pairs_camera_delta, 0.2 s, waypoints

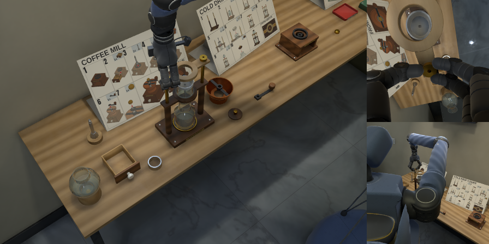R -57 -138 1299, 0 60 80, 31 76 -57, 12, tips 0 -19 158, 15 16 160, -15 16 160. Base. Camera 2059, 0 -59 -81

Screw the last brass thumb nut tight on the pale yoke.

position x=+2 y=+0 z=-1 rotation rx=+0.0 ry=+14.9 rz=+20.1 grip=-12 thumb thumb_x=+0 thumb_y=+6 thumb_z=-3 index index_x=+0 index_y=-5 index_z=-3 middle middle_x=+0 middle_y=-4 middle_z=-2 | base forward=+0 left=+0 turn_left=+0.0
